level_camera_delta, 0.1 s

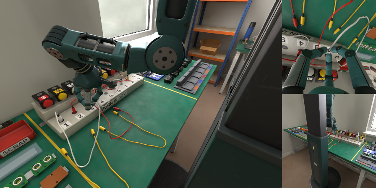R -200 327 387, -19 98 -4, -69 -16 -71, 11, tips 0 -14 152, 12 7 153, -12 7 152. Base. Camera 442, 1 58 82, 100 -2 0

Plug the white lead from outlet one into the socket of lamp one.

R490477506503490503489t500504498i495497497m504498498 B500500500
